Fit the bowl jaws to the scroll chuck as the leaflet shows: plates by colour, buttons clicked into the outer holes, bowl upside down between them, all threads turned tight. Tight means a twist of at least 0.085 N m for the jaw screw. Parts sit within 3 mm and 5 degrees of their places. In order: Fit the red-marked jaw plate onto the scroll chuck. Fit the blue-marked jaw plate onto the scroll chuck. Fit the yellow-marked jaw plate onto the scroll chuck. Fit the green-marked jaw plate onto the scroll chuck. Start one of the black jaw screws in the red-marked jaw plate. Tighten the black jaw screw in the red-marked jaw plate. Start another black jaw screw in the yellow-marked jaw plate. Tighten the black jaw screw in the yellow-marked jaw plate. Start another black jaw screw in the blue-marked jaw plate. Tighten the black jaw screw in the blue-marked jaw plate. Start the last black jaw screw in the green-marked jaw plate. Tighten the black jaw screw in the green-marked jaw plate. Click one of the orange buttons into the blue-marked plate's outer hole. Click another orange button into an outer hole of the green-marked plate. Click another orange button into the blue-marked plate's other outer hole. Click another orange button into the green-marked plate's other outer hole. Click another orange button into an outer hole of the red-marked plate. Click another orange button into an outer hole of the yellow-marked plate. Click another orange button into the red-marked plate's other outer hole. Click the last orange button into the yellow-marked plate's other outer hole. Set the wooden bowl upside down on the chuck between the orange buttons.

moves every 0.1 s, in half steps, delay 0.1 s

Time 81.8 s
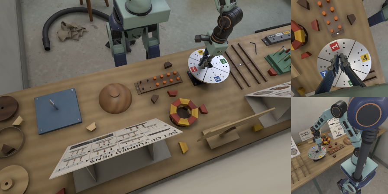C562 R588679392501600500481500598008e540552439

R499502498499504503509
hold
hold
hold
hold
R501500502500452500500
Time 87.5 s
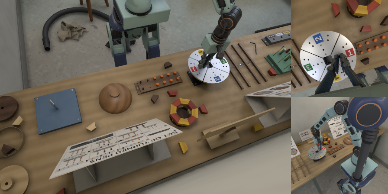C562 R588679392500600500401500485008e532553430

R500504500500612500500
R498504501500600500500
R498504501501586502500
R498504501501582502500
R498504501498578501500
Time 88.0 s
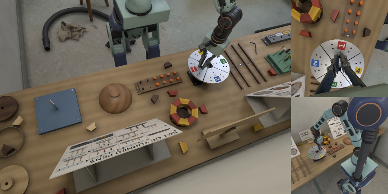C562 R588679392500600500433500574008e538552436

R498504501498578501500
R497506499501574502500
R497506499501548502500
hold
hold
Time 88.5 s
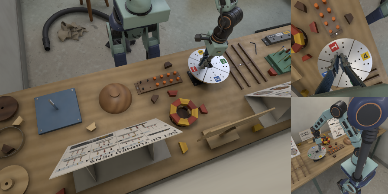C562 R588679392500600500490500599008e541552440

hold
R498502501
R498498501500500500512
hold
hold
hold
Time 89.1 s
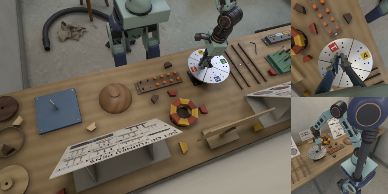C562 R588679392500600500492500600015e541552440

hold
hold
R492482497500488500500
R480468496500474500500
R455474492500444500500
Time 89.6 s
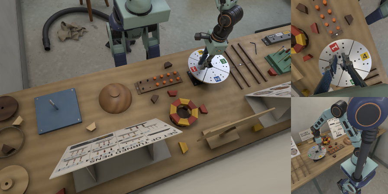C562 R587677392500600499485501599020e540551440

R432492489501416502500
R419500486503402501500
R420500488502402499500
R421500485500402500500e444488492
R421500485501400502500
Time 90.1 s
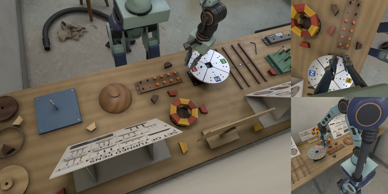C562 R568675389501600500419501559020e527547440

R419500486501400502500
R420500488502400499500
R422500487502402499500
R419500486501400502500
R421500485501400502500
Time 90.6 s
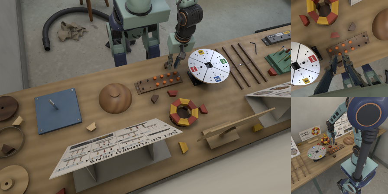C562 R546674385501600500404501470020e514544439

R422504487501400502500
R422516487500400500500
R422534487500404500500
R439562490500424500500
R457582493500444500500
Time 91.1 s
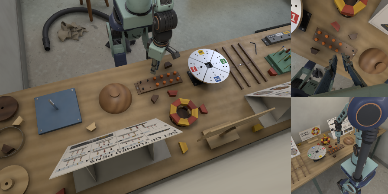C562 R525680381500600500464500407020e504544437

R477582497499470503500
R490568498499488503500
R500552500498496501500
R500536500
R500520500
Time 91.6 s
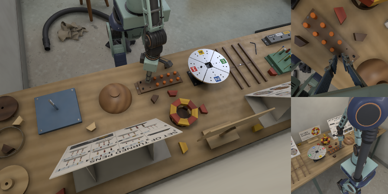C562 R521698380500600500484500401020e501553422

hold
hold
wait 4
R498500501
hold
hold
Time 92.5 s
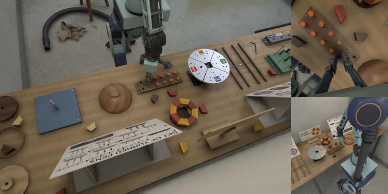C562 R521700380500600500483500401020e502554420

R500502500500500500480
hold
hold
hold
hold
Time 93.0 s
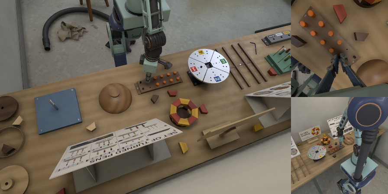C562 R520700380500600500483500401008e502554420

hold
hold
hold
R500474500
R500444500
R508418503500494500500
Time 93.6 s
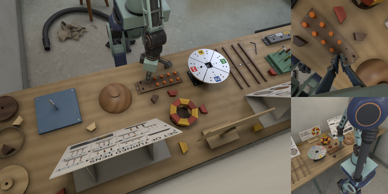C562 R521696380500600500483500401008e501553422

R519408507502486499500
R540410515502470499500
R560422521502456499500
R580444527500442500500
R594466532502432499500
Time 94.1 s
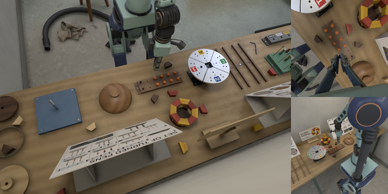C562 R530674384500600499509499400008e502543440

R600484536502424499500
R600496536502424499500
R600502536502426499500
R601502535502426499500
R600500536499426498500
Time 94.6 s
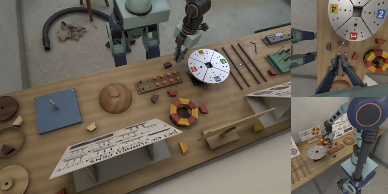C562 R557671394499600500571501429008e508543440

R600500536499424498500
R597500535501426497500
R600500536502426499500e531528451
R592500533501432497500
R579502528499440498500
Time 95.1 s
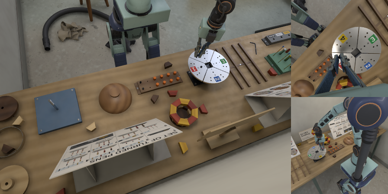C562 R583671404499600500600501491008e516549429

R557506520499456498500
R534512511500476500500
R513508505
R503502501501498497500
hold
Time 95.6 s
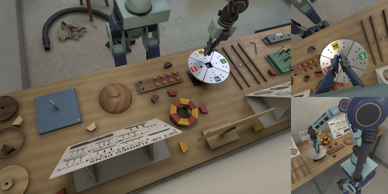C562 R594673408499600500598501520008e523554423

hold
hold
hold
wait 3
R501514497
R502526495
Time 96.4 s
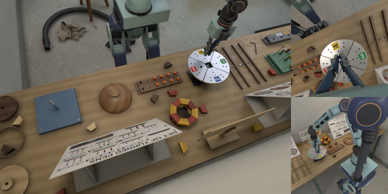C562 R594672408500600500598500520008e522554423

R503526497
R502520499
R498516501
R498516501
R500510500
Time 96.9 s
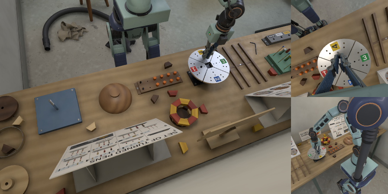C562 R594679407500600500598500520008e524557420

hold
hold
R500504500500548500500
R500504500498598501500
R500504500499618503500
R500504500500618500500
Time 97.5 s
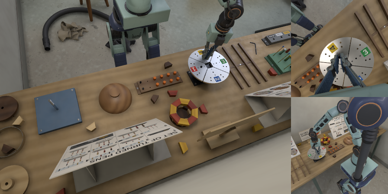C562 R594679407500600500599500485008e527555423

R500504500500620500500
R500504500500620500500
R500504500498620501500
R500504500498618501500
R500504500500618500500
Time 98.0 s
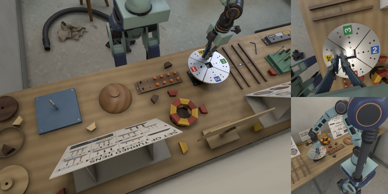C562 R595679407500600500531500405008e532552432

R500504500500620500500
R498504501500620500500
R498502501500618500500
R498502501500620500500
R498502501501622502500
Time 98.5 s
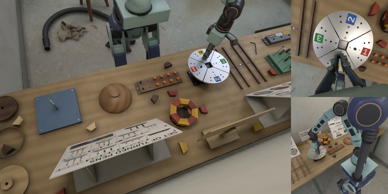C562 R595679407500600500430500429008e537551439

R499502503501620502500
R499502503498618501500
R499502503498616501500
R501502502500618500500
R501502502500616500500
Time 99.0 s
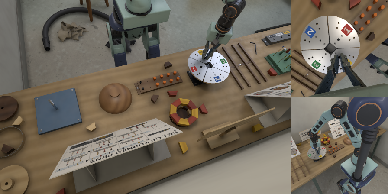C562 R595679407500600500405500532008e542550445

R501502502500616500500
R501502502500618500500
R501502502498612501500
R501502502498568501500
R501502502500526500510
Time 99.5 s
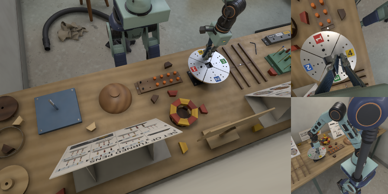C562 R594679407500600500483500599008e547551451

R500502500500504500509
hold
hold
R500500500
hold
hold
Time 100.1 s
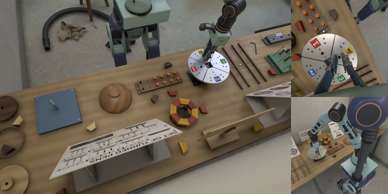C562 R595679407500600500494500600017e547551452

R500500500500452500500
R500500500502402499500
R500500500503384501500
R500500500500384500500
R500500500500384500500
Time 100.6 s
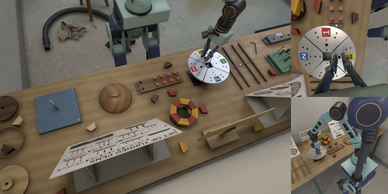C562 R595679407500600500433500574017e545551449

R500498500502386499500
R502498499502384499500
R500500500500384500500
R500500500500382500500
R500500500503384501500
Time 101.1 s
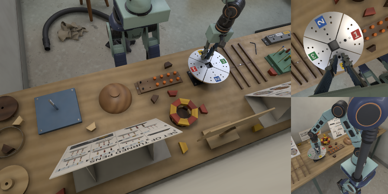C562 R594679407500600499403500475017e540550443

R499500498503382501500e479504468
R500500500500384500500
R500500500500384500500
R501500502500384500500
R500500500502384499500
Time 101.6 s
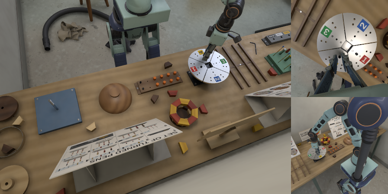C562 R595679407500600499478499402017e535551436

R500500500502384499500
R499500498500382500500
R500500500500384500500
R500500500501386502500
R500500500501384502500
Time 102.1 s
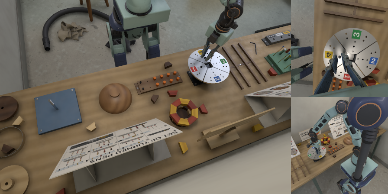C562 R594679407500600500576500436017e530553429

R500500500502384499500
R500500500502384499500
R500500500500384500500
R500500500500392500500
R500500500500434500500
